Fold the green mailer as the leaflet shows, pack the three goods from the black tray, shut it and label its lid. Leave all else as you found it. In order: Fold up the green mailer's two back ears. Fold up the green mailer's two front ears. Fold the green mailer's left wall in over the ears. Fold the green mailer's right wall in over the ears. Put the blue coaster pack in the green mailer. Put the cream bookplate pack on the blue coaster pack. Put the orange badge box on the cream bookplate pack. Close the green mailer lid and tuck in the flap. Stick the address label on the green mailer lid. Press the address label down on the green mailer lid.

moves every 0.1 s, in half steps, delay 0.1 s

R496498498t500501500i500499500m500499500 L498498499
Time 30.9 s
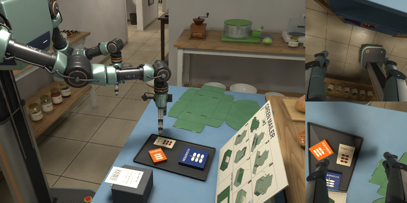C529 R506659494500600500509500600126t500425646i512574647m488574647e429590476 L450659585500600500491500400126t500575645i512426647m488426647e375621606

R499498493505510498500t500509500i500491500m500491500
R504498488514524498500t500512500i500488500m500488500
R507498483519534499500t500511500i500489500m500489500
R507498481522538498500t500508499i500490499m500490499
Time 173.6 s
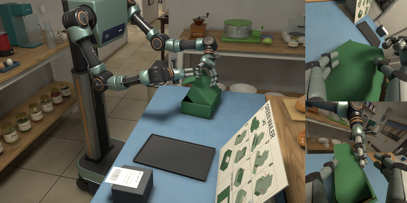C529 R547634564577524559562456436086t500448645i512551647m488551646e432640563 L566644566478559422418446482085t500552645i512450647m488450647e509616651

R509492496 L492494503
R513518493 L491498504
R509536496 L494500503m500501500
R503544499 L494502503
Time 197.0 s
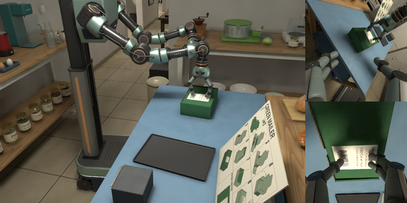C529 R559660562498599490593499463058t500462645i512538647m488537646e482611583 L565641640506559419429446455086t500552645i512450647m488448647e484623700

R472446490499500484500t500489500i500510500m500511500
R464432488500502478500
R456434484500502473500
R449436480499502468500
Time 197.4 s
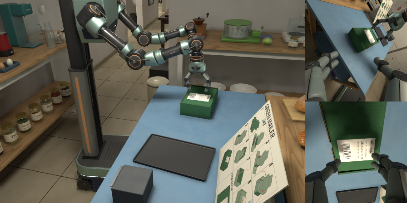C529 R555651560508599489592488463076t500452646i512546647m488546646e475619580 L565641640506559419429446455086t500552645i512450647m488448647e484623700

R444436478499502463500
R434428475499502459500
R442436481501500464500
R466460491499500479500
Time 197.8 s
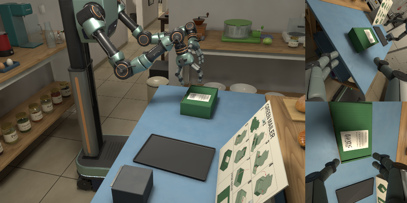C529 R544637555534593488585464462079t500451645i512547647m488548646e458628567 L565641640506559419429446455086t500552645i512450647m488448647e484623700

hold
hold
hold
R497498501
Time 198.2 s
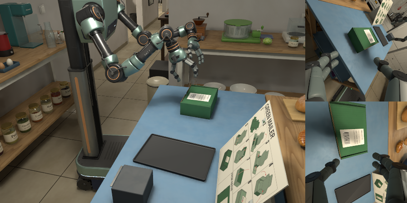C529 R540633554542590488582457462079t500451645i512547647m488548646e452628561 L565641640506559419429446455086t500552645i512450647m488448647e484623700

hold
hold
hold
hold
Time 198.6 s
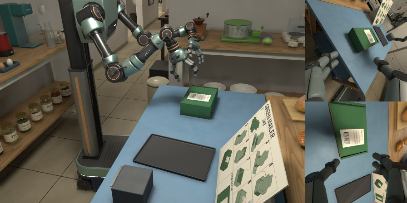C529 R540633554542590488582457462079t500451645i512547647m488548646e452628561 L565641640506559419429446455086t500552645i512450647m488448647e484623700

hold
hold
hold
hold
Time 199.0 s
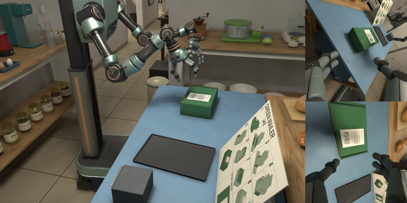C529 R540633554542590488582457462079t500451645i512547647m488548646e452628561 L565641640506559419429446455086t500552645i512450647m488448647e484623700

hold
hold
hold
hold
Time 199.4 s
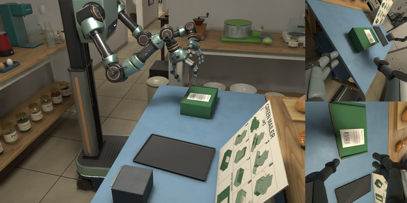C529 R540633554542590488582457462079t500451645i512547647m488548646e452628561 L565641640506559419429446455086t500552645i512450647m488448647e484623700

hold
hold
hold
hold
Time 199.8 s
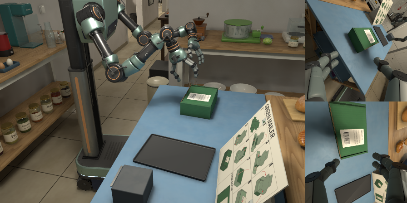C529 R540633554542590488582457462079t500451645i512547647m488548646e452628561 L565641640506559419429446455086t500552645i512450647m488448647e484623700

done
